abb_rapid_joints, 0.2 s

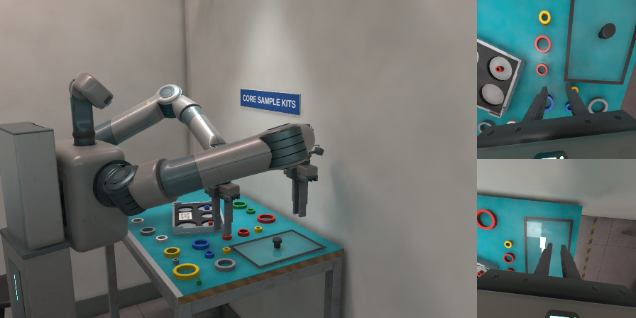R joints 123 54 -121 98 -72 83 -127, 600 -389 129, 0 0 -100, -26 -96 0, 22. L joints 120 -15 -112 96 120 -60 98, 420 -204 62, 0 1 -100, 2 -100 -1, 46. Torso joints 568. Camera -435 -1243 612, 65 73 -22, 74 -67 -1
T_ROB_R: MoveAbsJ [122.7,53.8,-121.3,98.0,-72.4,83.5,-126.6], vmax, fine, tool0;
T_ROB_R: g_MoveTo 22.1;
T_ROB_L: MoveAbsJ [120.5,-15.3,-112.4,96.4,120.0,-60.1,98.4], vmax, fine, tool0;
T_ROB_L: g_MoveTo 46.0;
Set_torso [567.7];

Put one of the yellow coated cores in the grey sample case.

T_ROB_R: MoveAbsJ [122.6,53.7,-121.3,98.0,-72.4,83.4,-126.5], vmax, fine, tool0;
T_ROB_L: MoveAbsJ [119.6,-21.0,-110.4,91.6,120.4,-61.2,100.4], vmax, fine, tool0;
